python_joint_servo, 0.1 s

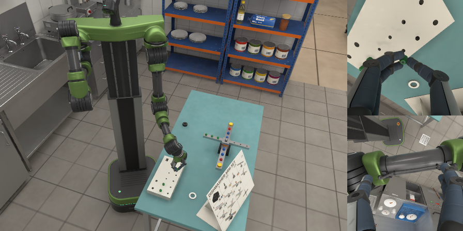R joints -4 81 128 -3 110 2, 253 -203 1658, 0 0 -100, 100 0 0, 126, tips 0 -75 146, 12 74 147, -12 74 147. L joints 6 4 87 -34 -93 -86, 479 309 953, 3 -10 -99, -18 98 -11, 4, tips 0 11 144, 12 -10 146, -12 -10 146. Torso joints 844. Base. Camera 1565 55 2451, -72 14 -68, 16 99 3
right.servo_j([-0.075, 1.417, 2.243, -0.052, 1.927, 0.040])
right.gripper.move(0.126)
right.move_thumb(0.000, -0.075, 0.146)
right.move_index(0.012, 0.074, 0.147)
right.move_middle(-0.012, 0.074, 0.147)
left.servo_j([0.104, 0.066, 1.524, -0.589, -1.624, -1.509])
left.gripper.move(0.004)
left.move_thumb(0.000, 0.011, 0.144)
left.move_index(0.012, -0.010, 0.146)
left.move_middle(-0.012, -0.010, 0.146)
torso.move(0.844)
base.move(0.000, 0.000, 0.000)

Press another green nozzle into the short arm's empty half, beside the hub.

right.servo_j([-0.075, 1.416, 2.242, -0.051, 1.929, 0.040])
left.servo_j([0.295, 0.037, 1.654, -0.591, -1.602, -1.725])
left.gripper.move(0.000)
left.move_thumb(0.000, -0.003, 0.137)
left.move_index(0.012, 0.003, 0.140)
left.move_middle(-0.012, 0.001, 0.141)
